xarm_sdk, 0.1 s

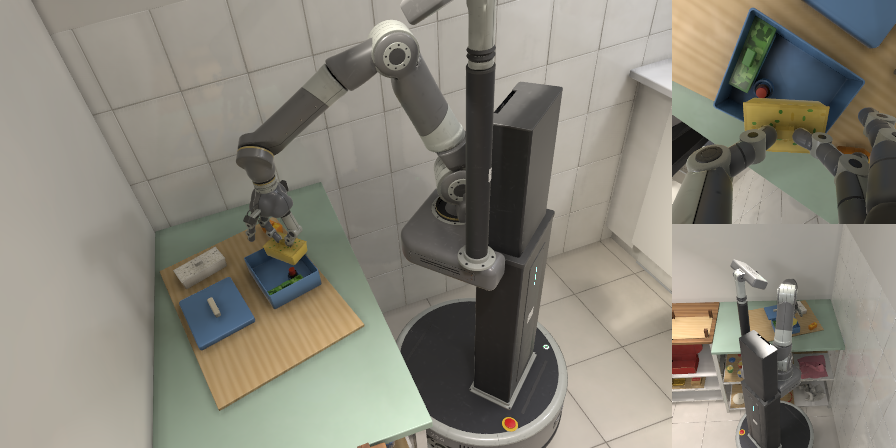R 426 326 134, -1 0 -100, 100 4 -1, 18, tips 0 -20 175, 30 95 177, 0 20 178, -30 98 175. Base. Camera -412 986 1019, 53 -56 -64, -80 -58 -16
arm.set_servo_cartesian([425.9, 325.5, 133.7, -179.6, 0.0, 92.1])
arm.set_gripper_position(98)
arm.move_thumb(0.0, -20.4, 175.5)
arm.move_index(30.3, 94.5, 176.6)
arm.move_middle(0.0, 20.4, 177.6)
arm.move_ring(-30.3, 98.1, 175.4)
base.move(0.0, 0.0, 0.0)

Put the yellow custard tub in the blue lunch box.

arm.set_servo_cartesian([438.4, 319.2, 133.5, -179.8, 0.3, 76.1])
arm.set_gripper_position(15)
arm.move_thumb(0.0, -2.5, 168.0)
arm.move_index(30.3, 94.4, 176.7)
arm.move_middle(0.0, -7.6, 165.0)
arm.move_ring(-30.3, 98.2, 175.3)
base.move(0.3, 0.0, 0.0)
